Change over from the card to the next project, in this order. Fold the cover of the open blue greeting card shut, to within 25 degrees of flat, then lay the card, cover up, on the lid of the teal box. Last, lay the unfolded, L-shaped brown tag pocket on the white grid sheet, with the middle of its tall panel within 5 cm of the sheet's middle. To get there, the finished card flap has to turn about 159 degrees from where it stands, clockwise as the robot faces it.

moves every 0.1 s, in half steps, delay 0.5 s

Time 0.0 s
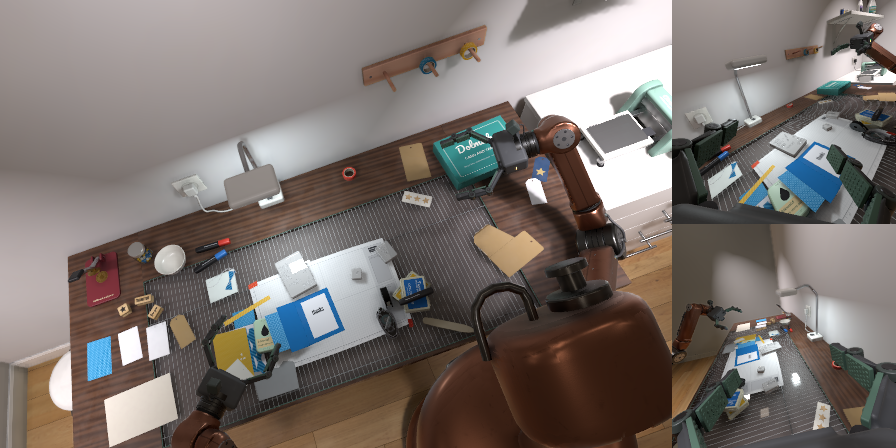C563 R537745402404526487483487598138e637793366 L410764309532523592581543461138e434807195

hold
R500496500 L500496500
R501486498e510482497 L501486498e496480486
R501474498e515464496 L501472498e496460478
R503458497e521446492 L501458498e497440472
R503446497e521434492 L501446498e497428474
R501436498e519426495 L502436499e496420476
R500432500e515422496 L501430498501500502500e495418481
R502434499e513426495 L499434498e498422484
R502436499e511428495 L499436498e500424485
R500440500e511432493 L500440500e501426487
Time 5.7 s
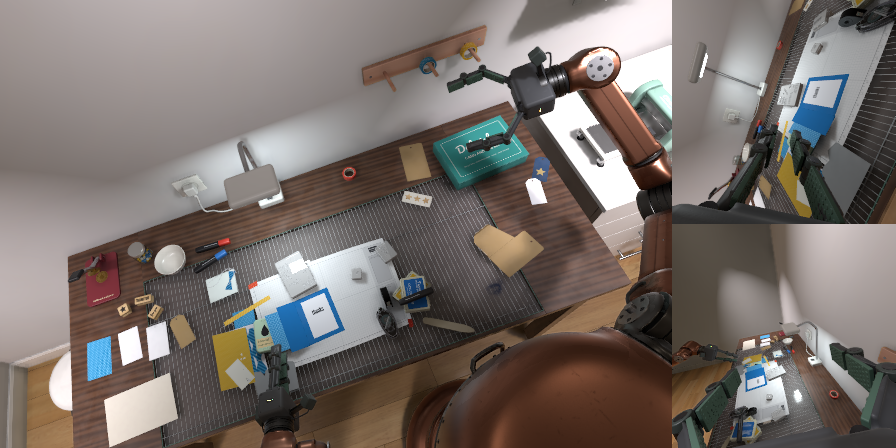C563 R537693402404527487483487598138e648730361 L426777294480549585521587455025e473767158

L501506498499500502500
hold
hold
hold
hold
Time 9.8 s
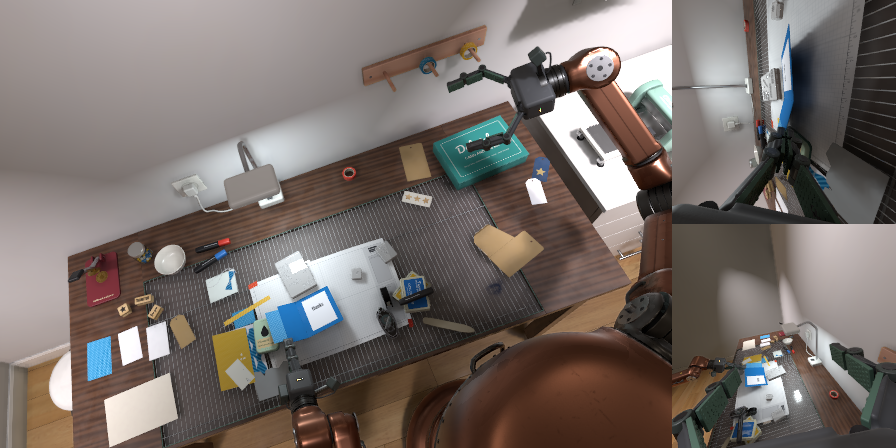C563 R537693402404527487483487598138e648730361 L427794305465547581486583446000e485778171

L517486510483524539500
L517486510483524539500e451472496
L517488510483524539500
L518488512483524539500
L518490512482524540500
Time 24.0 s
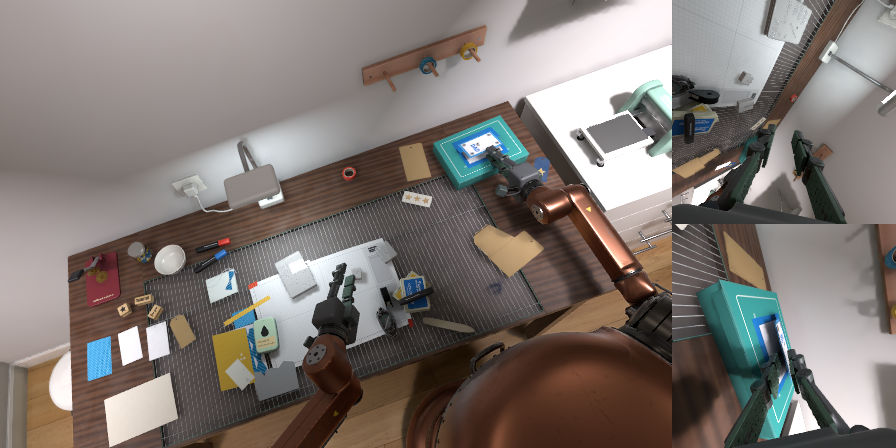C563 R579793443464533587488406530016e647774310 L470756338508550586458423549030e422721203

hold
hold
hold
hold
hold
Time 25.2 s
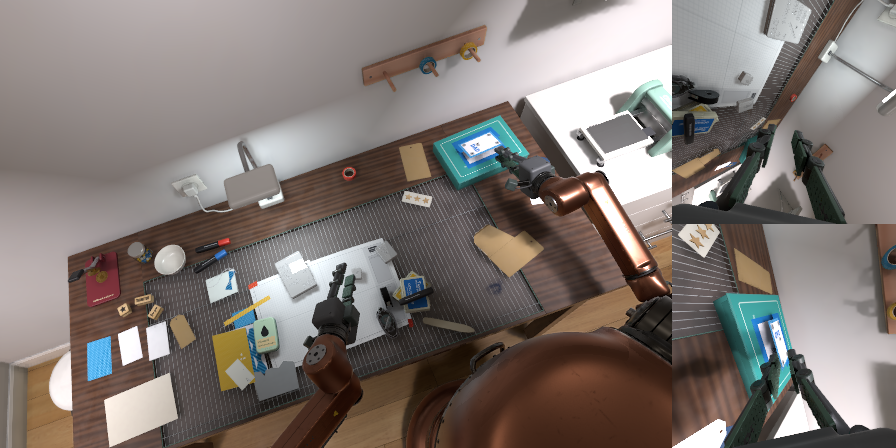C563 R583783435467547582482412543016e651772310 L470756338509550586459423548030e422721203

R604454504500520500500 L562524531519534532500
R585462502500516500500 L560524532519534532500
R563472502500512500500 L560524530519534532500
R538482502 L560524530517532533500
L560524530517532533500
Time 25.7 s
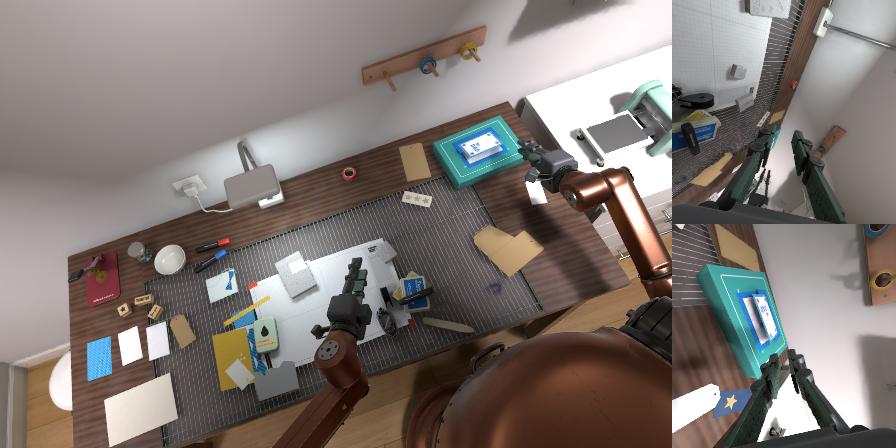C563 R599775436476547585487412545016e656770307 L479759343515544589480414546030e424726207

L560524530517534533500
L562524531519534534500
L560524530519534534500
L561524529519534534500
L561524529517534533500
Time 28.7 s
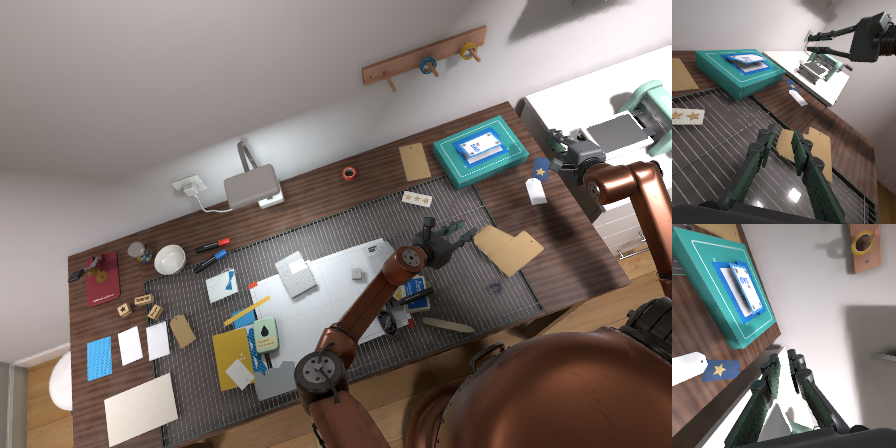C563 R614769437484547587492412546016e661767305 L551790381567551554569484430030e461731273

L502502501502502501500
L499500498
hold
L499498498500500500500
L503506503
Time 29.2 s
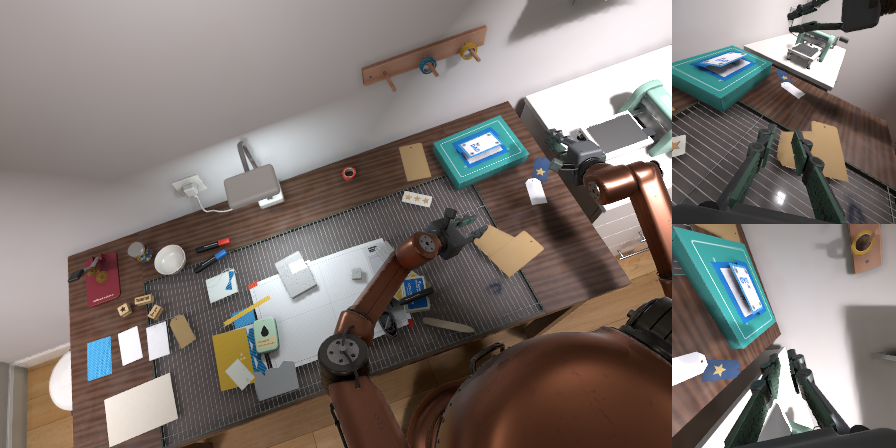C563 R614769437484547587492412546016e661767305 L559793385566557548559499420030e472729281

L510518508
L520534511
L527548518
L527552516
L520550511
L510542506501498502500
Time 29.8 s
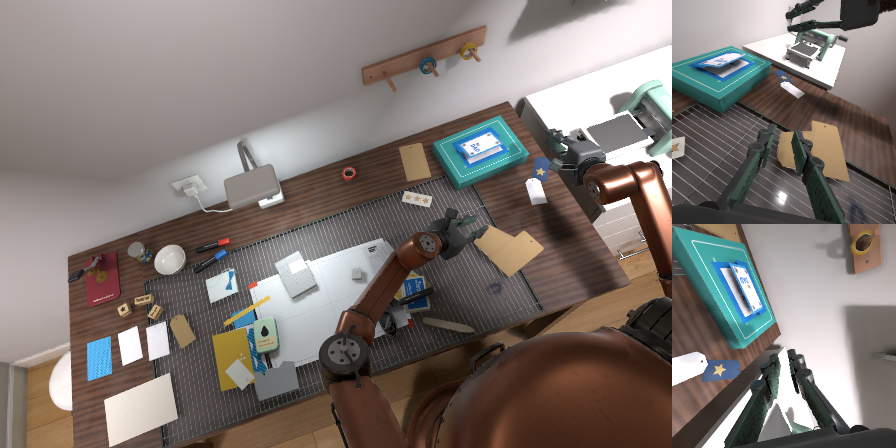C563 R614769437484547587492412546016e661767305 L559794385566557548559500419030e473729281

L505536503
L502526499
L502516499
L500506500
hold
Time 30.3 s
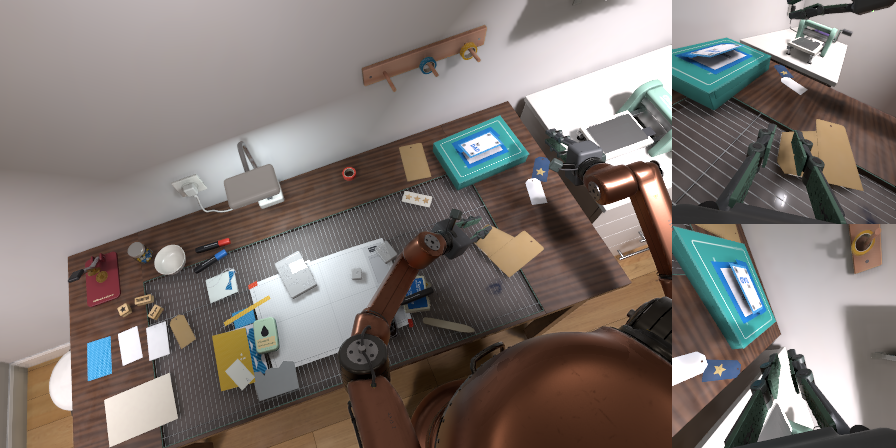C563 R614769437484547587492412546016e661767305 L563802388567557548559499419030e483736282

L499500498500500500470
L499500498
hold
hold
hold
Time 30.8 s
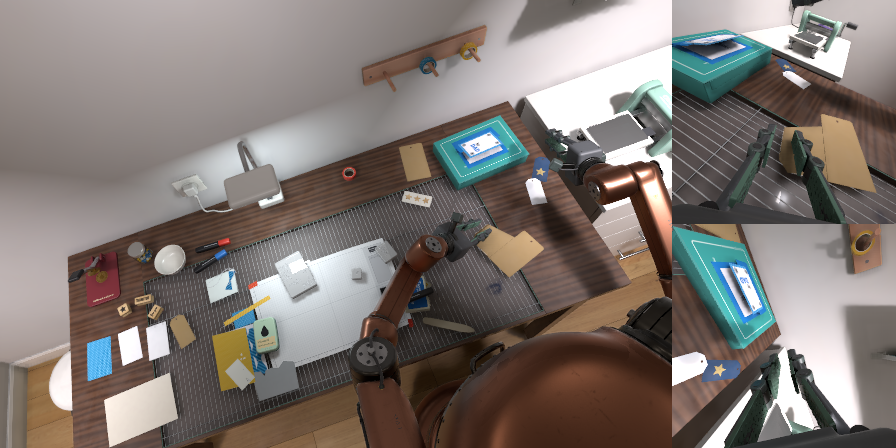C563 R614769437484547587492412546016e661767305 L564807388566557549559500419030e487740281

hold
hold
hold
L501486498
L503470495
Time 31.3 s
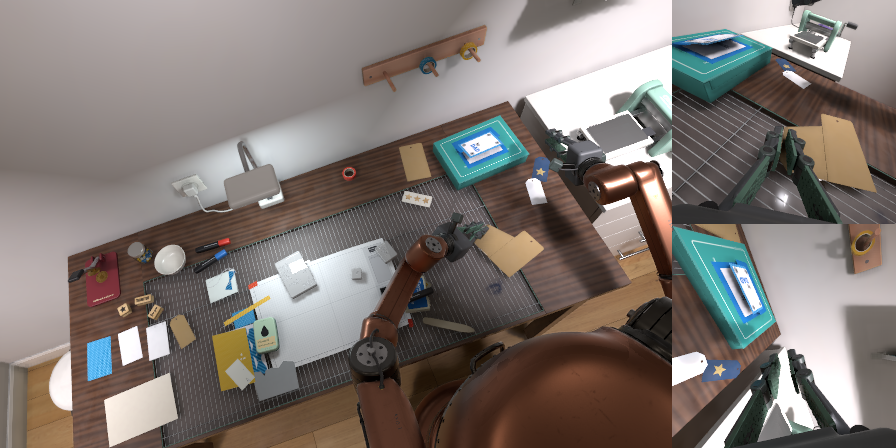C563 R614769437484547587492412546016e661767305 L564807388566557549559500419009e487740281

L504446493
L506426490
L505410486
L504398482
L501388479
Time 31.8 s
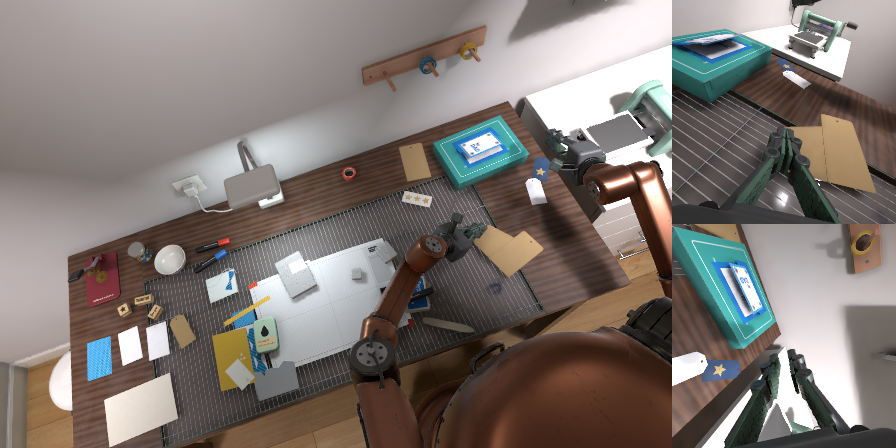C563 R614769437484547587492412546016e661767305 L564807388566557548559500419000e486740281

L498380478
L498380478
L496388478
L497410482
L498432486
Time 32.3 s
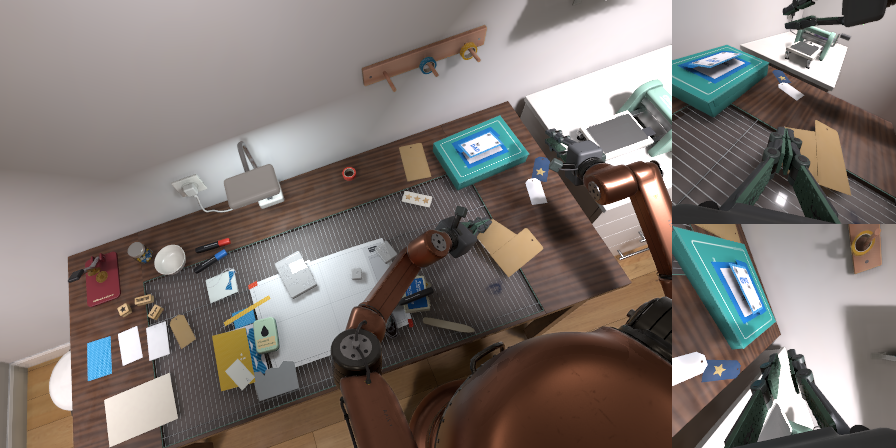C563 R614769437484547587492412546016e661767305 L565793387566558549560500420000e477728284

L500460492
hold
L499492498
hold
hold
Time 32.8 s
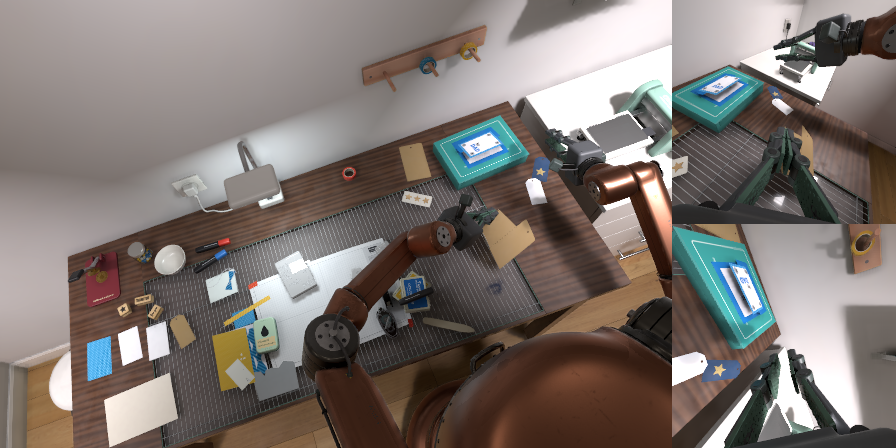C563 R614769437484547587492412546016e661767305 L564771383566558549560500420000e467707286

hold
L486492493500498500500
L469482485500494500500
L439466473500488500500
L415456460500482500500
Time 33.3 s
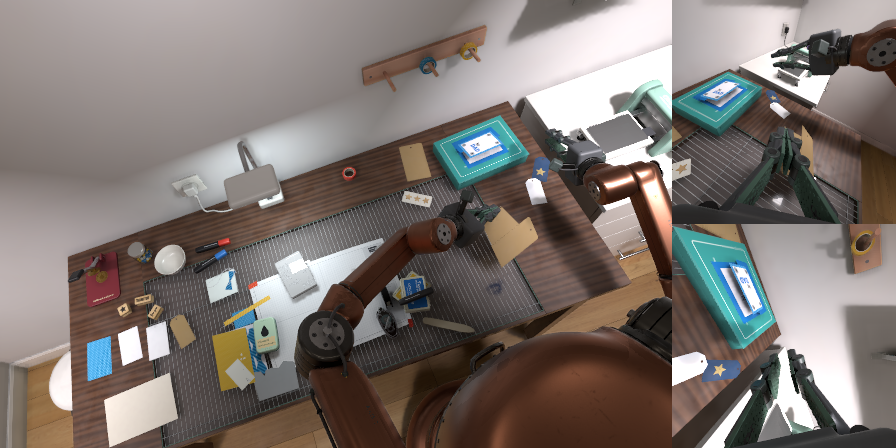C563 R614769437484547587492412546016e661767305 L564766382566557548559500419000e466703286

L392454452500478500500
L378460445500476500500
L369470441499476498500
L366480440499476498500
L364488438499476498500
L364494438500474500500
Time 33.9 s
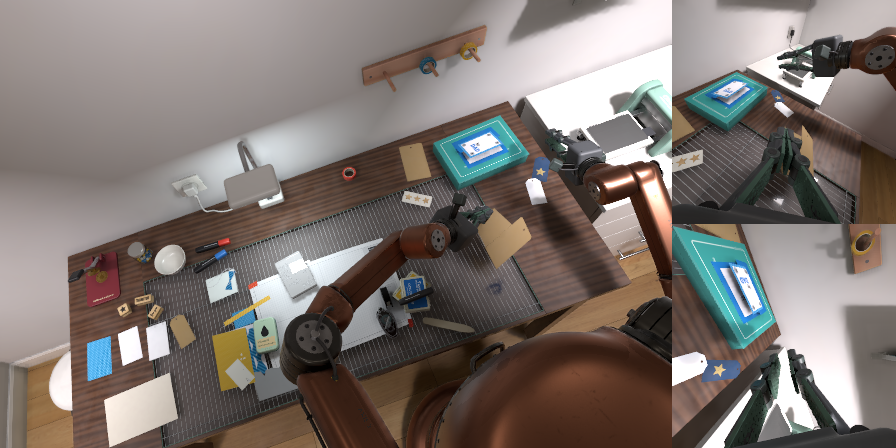C563 R614769437484547587492412546016e661767305 L557762378563557552564500423000e459696283

L364496438498474501500
L364498438498474501500
L364500438498474501500
L362500439500474500500
L362502439500474500500
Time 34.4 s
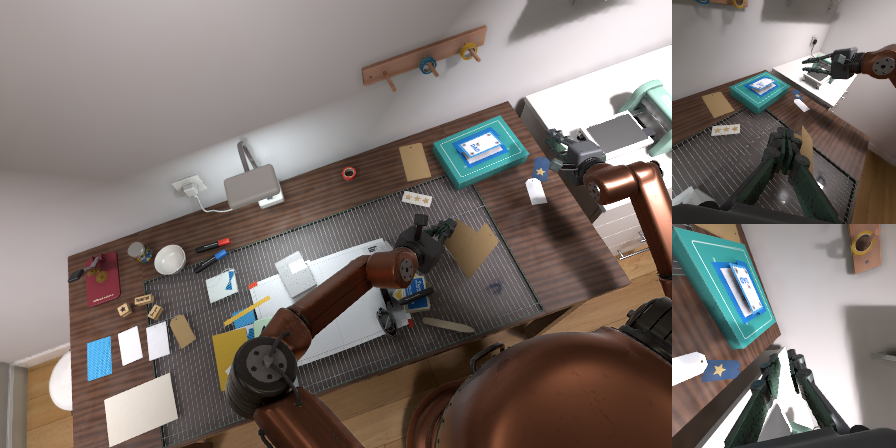C563 R614769437484547587492412546016e661767305 L532756367554557562576500435000e443680269

L362504439500474500500e451494393
L364506438500474500500e455500390
L364508438500474500500e461502390
L364510438500472500500e468506393
L364514438500472500500
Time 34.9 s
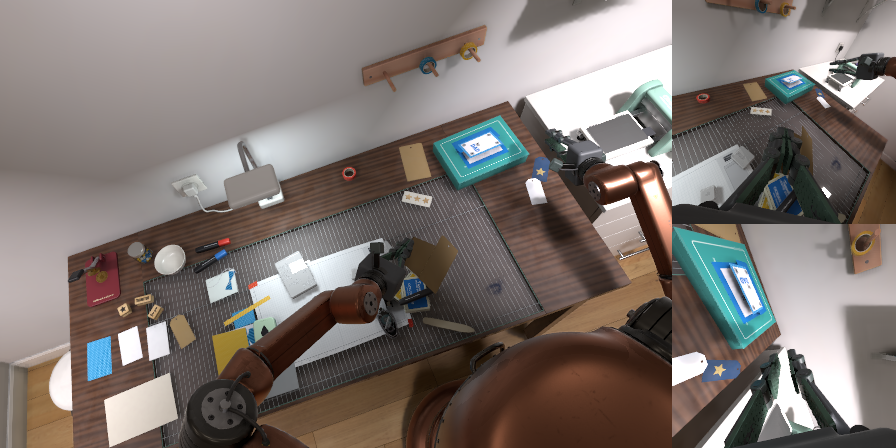C563 R614769437484547587492412546016e661767305 L505756355542557571586500449000e431671251

L364516440498472501500
L364522440498472501500
L367530444500472500500
L371542449500472500500
L383558462500476500500
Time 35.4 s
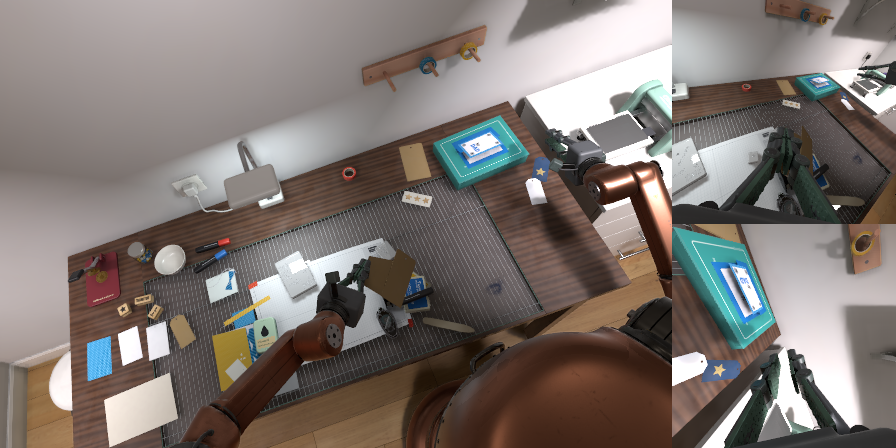C563 R614769437484547587492412546016e661767305 L478757343528557577594500466000e422671229

L396572475500478500500
L412588488500482500500
L426596495500486500500
L438598500
L444598500501494502500
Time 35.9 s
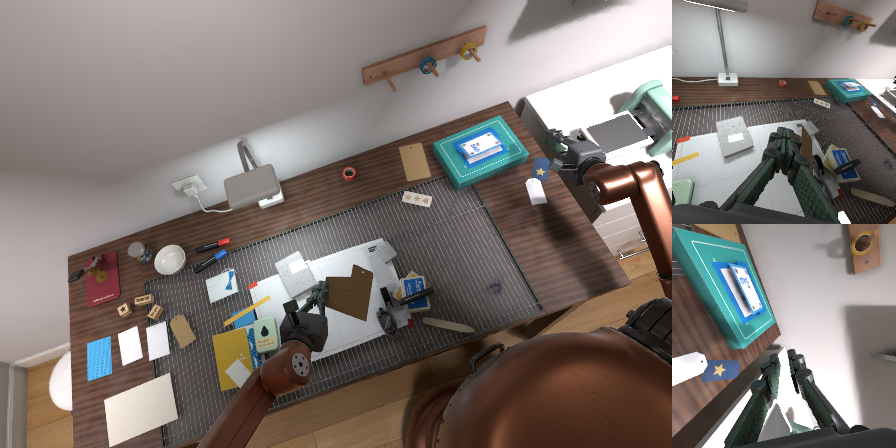C563 R614769437484547587492412546016e661767305 L452762331513557581599499484000e419675209

L451596501
L456594499
L465584499
L472574497
L479566497
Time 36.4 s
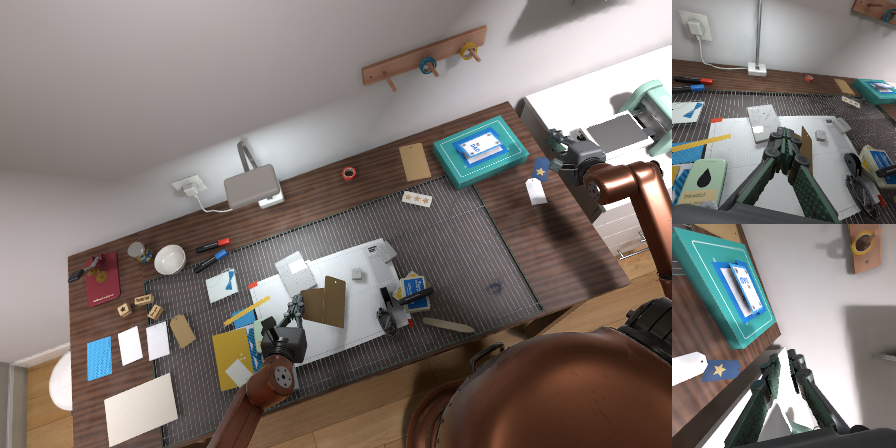C563 R614769437484547587492412546016e661767305 L436776328505557582600499495000e418693202

L485562498
L487558499
L492550500
L494534500
hold
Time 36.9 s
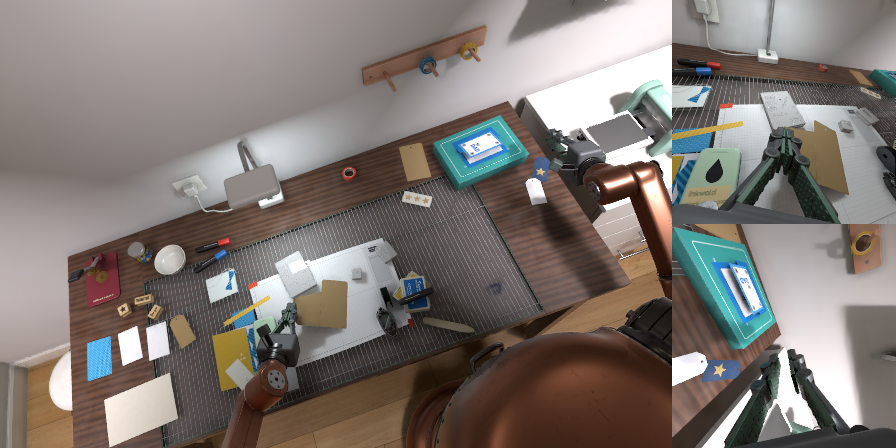C563 R614769437484547587492412546016e661767305 L427796329503557582600500496000e422719196

hold
L500502500
hold
hold
L500502500500500500514
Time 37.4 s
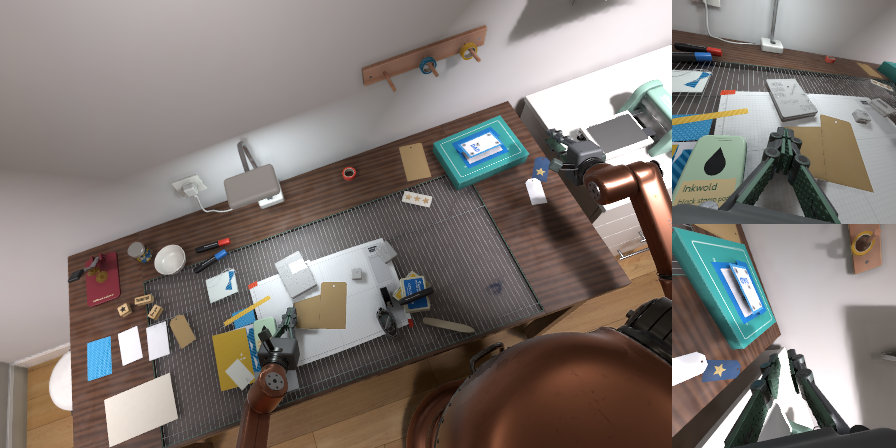C563 R614769437484547587492412546016e661767305 L424806328503557582600500496000e428734195

hold
hold
hold
hold
hold
L500490500
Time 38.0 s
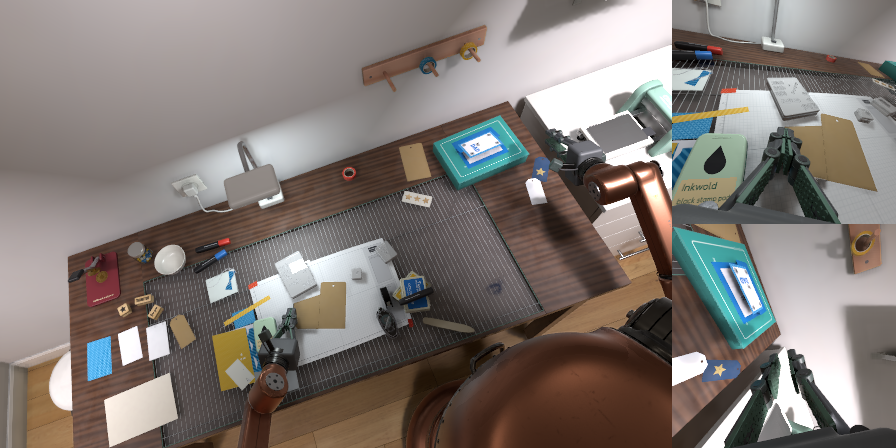C563 R614769437484547587492412546016e661767305 L424807328503557582600500497000e428734195

L500474500
L499450496
L500424492
L499404480499500498540
L499388463499500498540
L498384447499500498540
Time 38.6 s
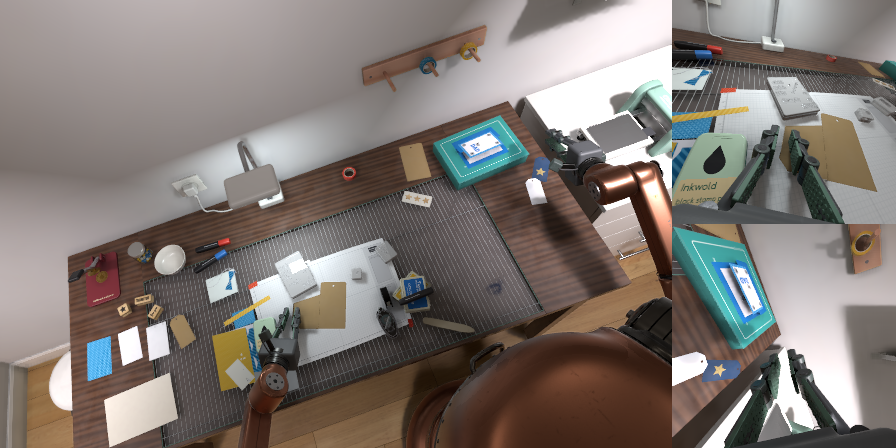C563 R614769437484547587492412546016e661767305 L424808329503557582600500497020e428735195

L497382435500500500540
L498396436500500500540
L499416449500502500535
L502444467
L502470483
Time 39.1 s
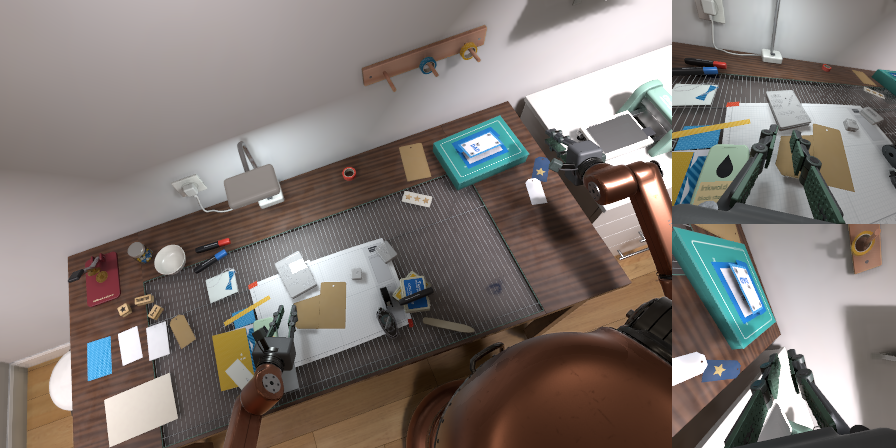C563 R614769437484547587492412546016e661767305 L424795327502557582600500497024e422719193

hold
hold
hold
hold
hold
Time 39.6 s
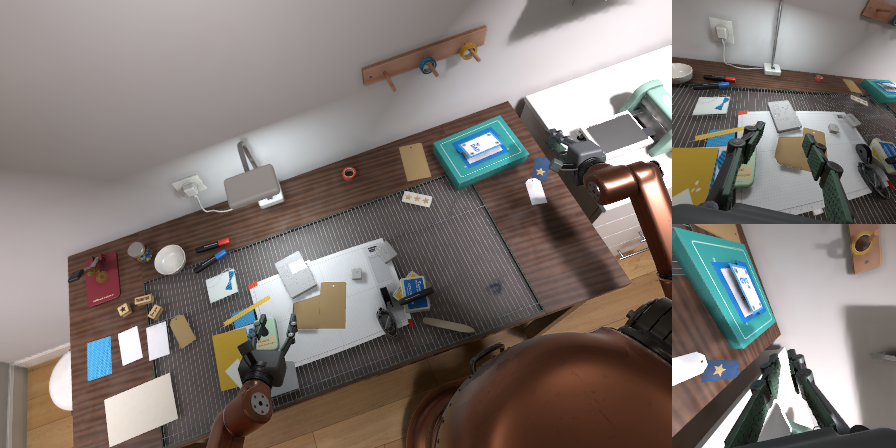C563 R614769437484547587492412546016e661767305 L423774315502557582600500497072e421700182

hold
hold
hold
hold
hold
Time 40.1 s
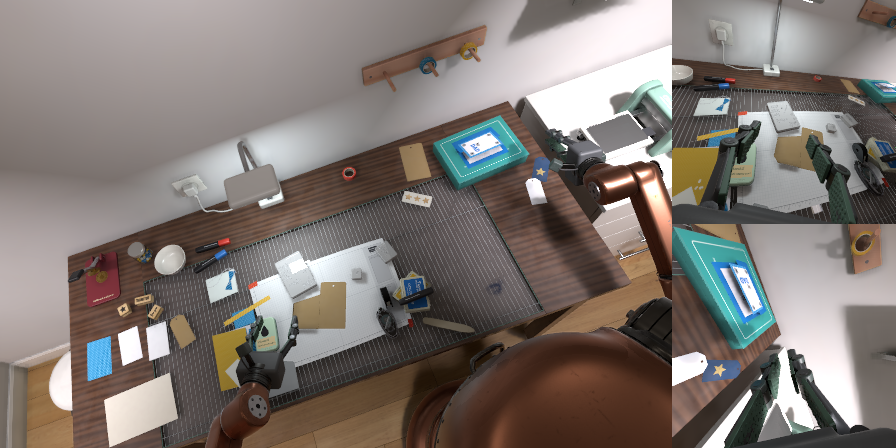C563 R614769437484547587492412546016e661767305 L423773314503557582600500497080e421700180

hold
hold
hold
hold
hold
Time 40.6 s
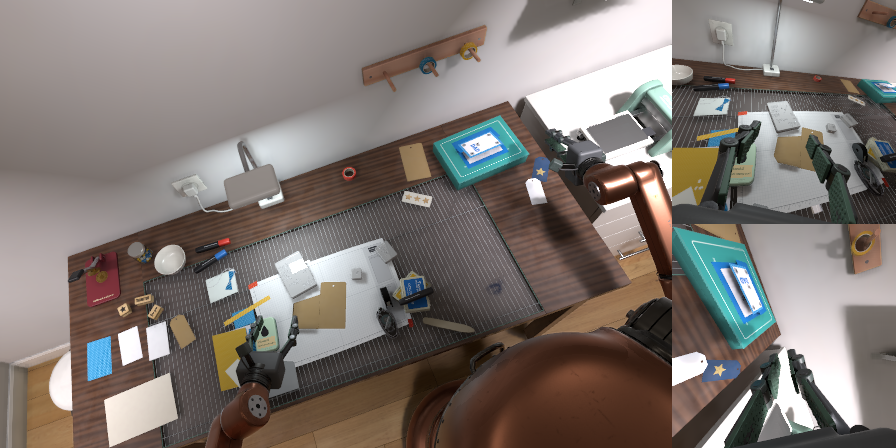C563 R614769437484547587492412546016e661767305 L423773314503557582600500497080e421700180

done
